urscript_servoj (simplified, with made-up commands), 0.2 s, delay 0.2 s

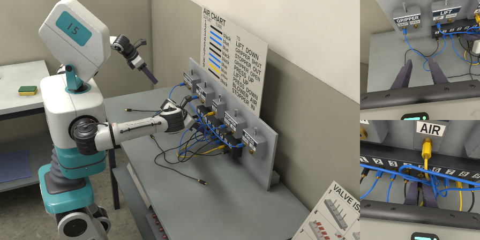R joints 95 9 -112 86 -134 65 96, 638 -1 933, 73 1 -68, 0 -100 -1, 14. L joints 123 68 -98 126 -96 83 58, 477 278 1117, 58 0 -82, -1 -100 0, 46. Torso joints 365. Base. Camera -124 -1472 2010, 34 78 -52, 92 -39 1
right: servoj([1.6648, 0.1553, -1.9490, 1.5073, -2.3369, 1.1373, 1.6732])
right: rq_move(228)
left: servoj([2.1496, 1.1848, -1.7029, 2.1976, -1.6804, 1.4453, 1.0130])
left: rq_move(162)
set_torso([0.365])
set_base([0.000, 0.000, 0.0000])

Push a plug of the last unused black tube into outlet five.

right: servoj([1.6599, 0.1509, -1.9448, 1.4852, -2.3243, 1.1317, 1.6624])
right: rq_move(255)
left: servoj([2.1493, 1.1834, -1.7033, 2.1967, -1.6808, 1.4455, 1.0132])
